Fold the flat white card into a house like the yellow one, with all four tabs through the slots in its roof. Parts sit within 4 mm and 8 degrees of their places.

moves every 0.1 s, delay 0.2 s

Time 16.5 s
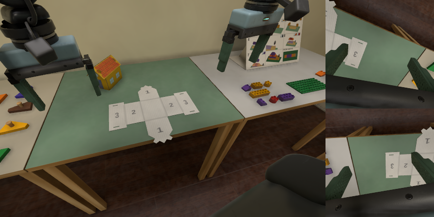C544 R548548345499600501411500455110e608497296 L443558315500600499411499455110e401513251 E474544

hold
B502498500
B506494500
B512488500
B518482500
B523477500
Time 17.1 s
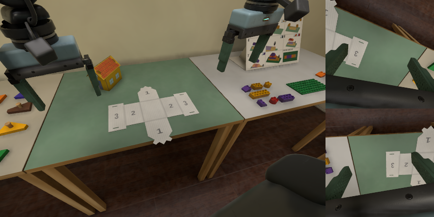C544 R548548346500600501411500455110e608498296 L443558316500600500411499455110e401513251 E474544

B528473500
B531470500
B534467500
B535465500
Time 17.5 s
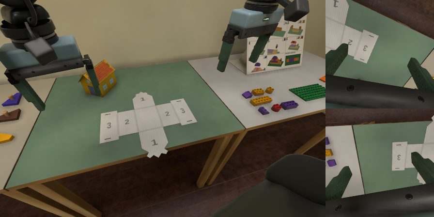C544 R548548345499600501411500455110e607498294 L443558315500600499411499455110e401513249 E474544

B536464500
B535465501
B534467501
B531470500
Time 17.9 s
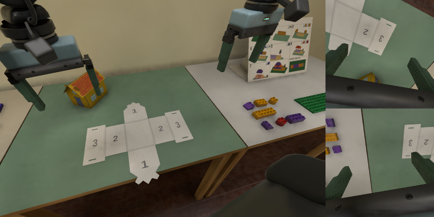C544 R548548345499600501411500455110e607497294 L443558315500600499411499455110e400513248 E474544

B527473500
B523478500
B518482500
B512488500
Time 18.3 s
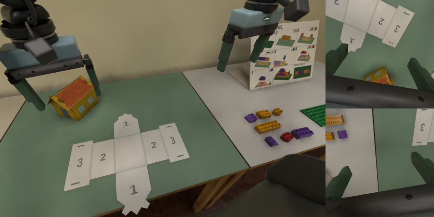C545 R548549345499600501411500455110e607497294 L443558315500600499411499455110e401513249 E474544

B506494500
hold
hold
hold
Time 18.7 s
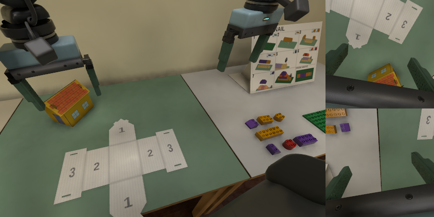C545 R548549345499600500411500455110e608497296 L443558315499600499411499455110e401513251 E474544

hold
hold
E508504
E531514
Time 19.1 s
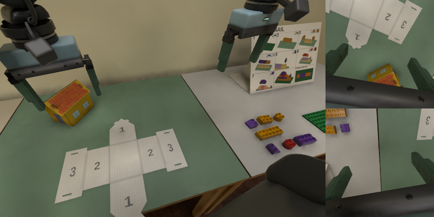C544 R548548345499600501411500455110e608497296 L443558315500600499411499455110e401513251 E474544

E561528
E581537
E582537
E560527
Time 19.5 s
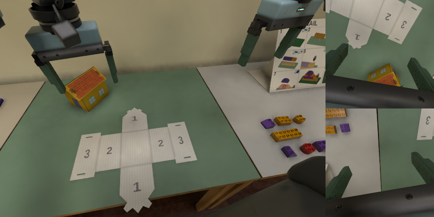C549 R564547337500600501405500469110e617496280 L456556324499600499405499470110e406512266 E483548

hold
hold
hold
hold
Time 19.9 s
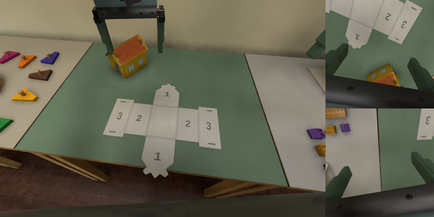C555 R588545319500600501400500494110e625494250 L480554332499600499400499494110e417510289 E497555

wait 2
R487509499500501500500 L506508509502501500486
R473518498500502500497 L512516518503503500468
R464525497500503500500 L516521523504504500500
R460528496500504500500 L517523525505504499471
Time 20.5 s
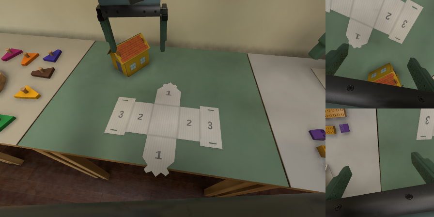C555 R587547318500600501400500495110e624494250 L482555334499600501400499495102e418511291 E498555

R458529496500504500500 L519524527506504499500
R457528496500504500497 L519525528506504500475
R458528496500504500500e483503528 L519525529506504500500
R458529496500504500500e488515533 L519526529506504499475
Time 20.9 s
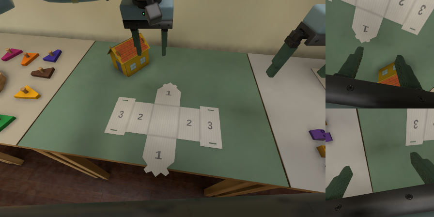C555 R570558316501600501400501500107e618490257 L489565345500600507400500502059e427517294 E498555

R458530497500504500500e487520535 L520527528506504499500
R457530497500504500497e484523537 L519529527505504500483
R458530497500503500500e483526536 L516530524505504500500
R461533497500503500500e482530535 L514532521505503499494
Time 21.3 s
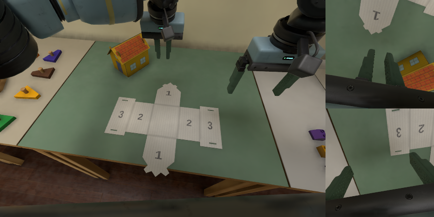C555 R551571314501600500400501507104e610494270 L498577357501599515400500508020e440524296 E498555

R466538497500503500500e483536533 L511533516504502499500
R472540498500503501500e487542529 L507531511
R483539499e495543521 L504528506501501500500
R494534500e499534512 L502524502
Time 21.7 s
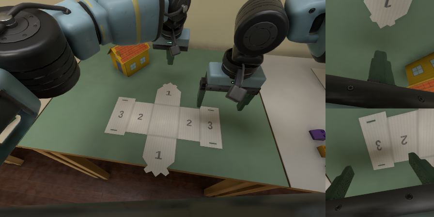C555 R534586313502600500401502512101e601507286 L504590366503598521401500512000e451534296 E498555

R500526500e499520506 L500519500
R500517500e499509503 L500513500
R500508500e500503501 L500506500
Re501502500
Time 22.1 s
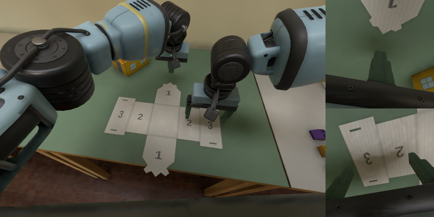C555 R529601312501600499401501513101e599522292 L505601368503597522401500513000e454540296 E498555

hold
L500500500
R500501500 L500501500
R500506501 L500507500
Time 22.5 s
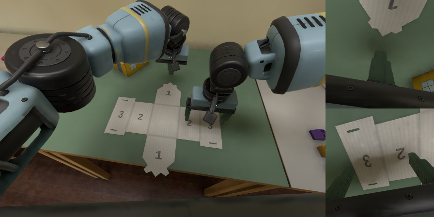C555 R530603312501600500401501513101e599523293 L505603368503597522401500513000e455541296 E498555

R499510501 L500512499
R498512502 L500515499
R498512502 L500515499
R499513501e499511503 L500515500
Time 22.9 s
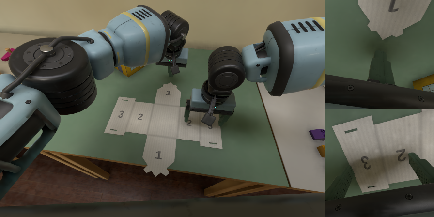C555 R529606313501600500401501513101e599524293 L505606367503597522401500513000e455543295 E498555

R500514500e500512503 L500513500
R501509500e501508500 L500509500
R501507500
hold
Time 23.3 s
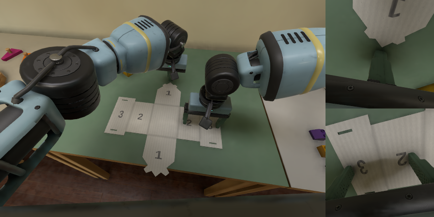C555 R529610313500600500401500513101e598528295 L505612368503597523401500513000e455546295 E498555

hold
L500503496
L499502493
L499502492
L499501493
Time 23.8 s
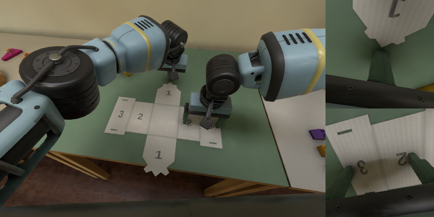C555 R529610313500600500401500513101e599528294 L505611367503597523401500513000e455546296 E498555

L500499495
L501497498
L502497500
L502499503
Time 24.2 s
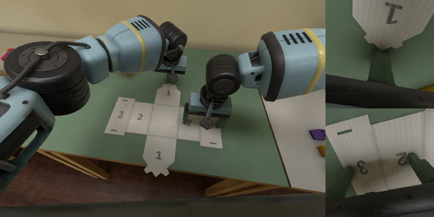C555 R529610313500600500401500513101e599528294 L504611365503597523401500513000e451545296 E498555

L501502503
L500504501
L499503498
L499501495
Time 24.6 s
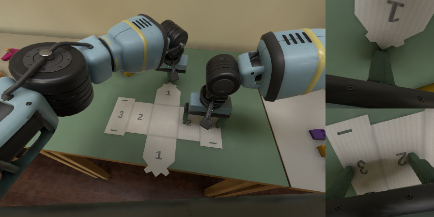C555 R529610313500600500401500513101e599528294 L505611366503597522401500513000e453545296 E498555

L499499496
L500497497
L501494498
L501492498
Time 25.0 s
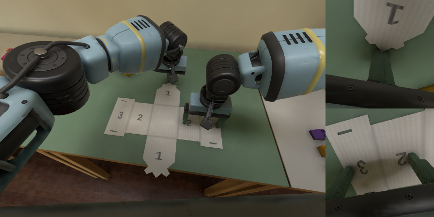C555 R529610313499600500401499512101e599528294 L504611365503597523401500513000e450544296 E498555

L501489497
L501486496498500500500
L500482494495500501500
L500479492493500501500
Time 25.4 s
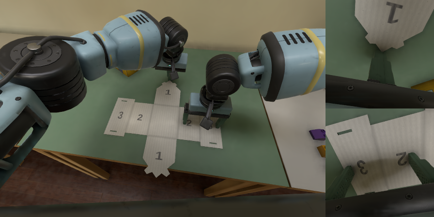C555 R529610313500600500401500512101e599528294 L504607364503597523401500513000e449542297 E498555

L500477489492500501500
L499475485491501501500
L498475480490501500500
L497476476490500499500
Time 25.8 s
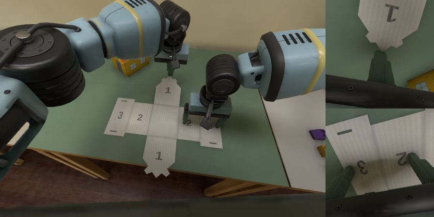C555 R529610313500600500401500512101e599528294 L504598362502599515401500513000e451538297 E498555

L496479472492500497500
L495481468494500495500e463486502
L494486465496500494500e459488501
L494492462498500493500e456492499
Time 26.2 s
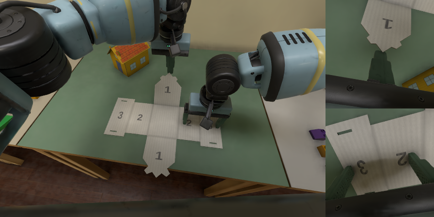C555 R528610313500600500401500512101e599528294 L503588351504600502401503513000e444532297 E498555

L493501460499500494500
L492508461499500495500
L491516465498500495500
L489522470498501496500
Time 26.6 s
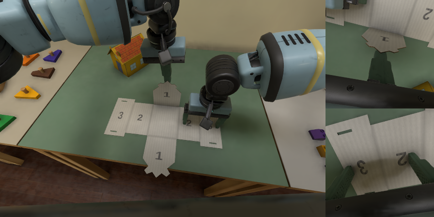C555 R529611313500600500401500512101e599528295 L500585335513599499402513513000e426529297 E498555

L489527476
L492529482499500499500
L495529489
L498528495e498511500
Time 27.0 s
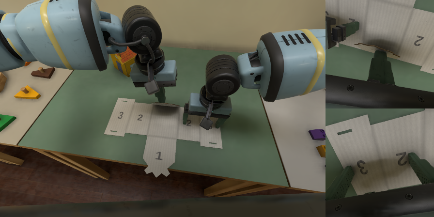C555 R529611313500600500401500512101e599528294 L496593321518598498403518514000e413533295 E498555

L500524501
L501520503500500500500
L501515504
L500511503
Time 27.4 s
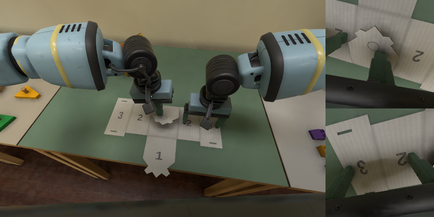C555 R529611313500600500401500512101e599528295 L494605318519598497403519513000e411539295 E498555

L500506502
hold
hold
hold
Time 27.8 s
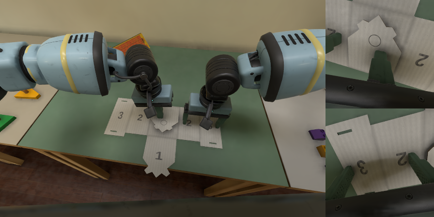C555 R529611313500600500401500512101e599528295 L495609319519598497403519513000e412541295 E498555

R502507500
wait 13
L500500501
L500495500
L500488499
L500480498
L500474500
L502469506
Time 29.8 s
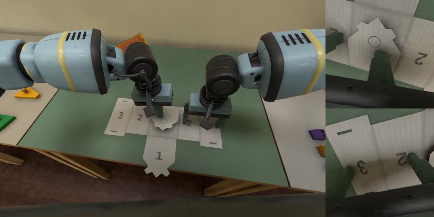C555 R529611313500600500401500512101e599528294 L495607318519598498403519513000e412540295 E498555

L505468512
L509471519500500501500
L511476524500500503500
L511481526500500503500e526487504
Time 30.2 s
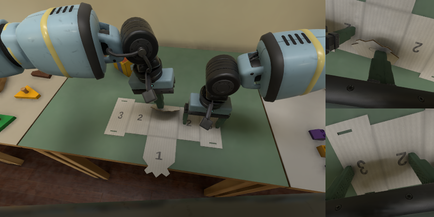C555 R529611313500600500401500512101e599528294 L495594320519598498403519513000e412534295 E498555

L509488526500500502500
L506492525501500502500
L504496522
L502498514
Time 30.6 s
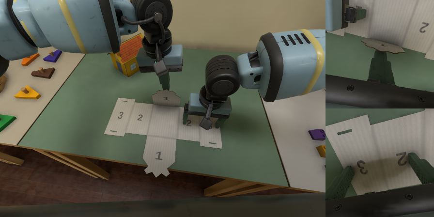C555 R529611313500600500401500512101e599528295 L500585331515599498402515513000e423529296 E498555

hold
hold
L500501501500500501500
hold
